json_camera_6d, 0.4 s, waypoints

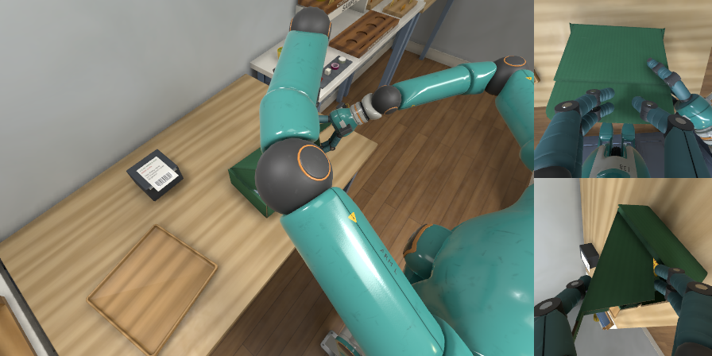R 127 -118 806, -78 36 51, 62 51 60, 87, tips 0 -52 146, 12 51 147, -12 51 146. L 78 -131 661, 1 55 84, 74 -56 36, 24, tips 0 21 145, 12 -20 147, -12 -20 146. Base. Camera 1564, -1 -56 -83
{"right": {"position": [0.127, -0.118, 0.806], "rotation": [0.042, -0.782, 0.622, 0.623, 0.507, 0.596], "gripper": 0.087, "thumb": [0.000, -0.052, 0.146], "index": [0.012, 0.051, 0.147], "middle": [-0.012, 0.051, 0.146]}, "left": {"position": [0.078, -0.131, 0.661], "rotation": [-0.671, -0.616, 0.413, 0.742, -0.564, 0.363], "gripper": 0.024, "thumb": [0.000, 0.021, 0.145], "index": [0.012, -0.020, 0.147], "middle": [-0.012, -0.020, 0.146]}, "base": [0.000, 0.000, 0.000]}

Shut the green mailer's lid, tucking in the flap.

{"right": {"position": [0.128, -0.116, 0.811], "rotation": [0.043, -0.776, 0.629, 0.631, 0.510, 0.585], "gripper": 0.091, "thumb": [0.000, -0.052, 0.146], "index": [0.012, 0.064, 0.145], "middle": [-0.012, 0.052, 0.146]}, "left": {"position": [0.099, -0.084, 0.678], "rotation": [-0.672, -0.619, 0.407, 0.741, -0.566, 0.362], "gripper": 0.024, "thumb": [0.000, 0.021, 0.145], "index": [0.012, -0.020, 0.146], "middle": [-0.012, -0.020, 0.146]}, "base": [0.001, 0.001, 0.000]}
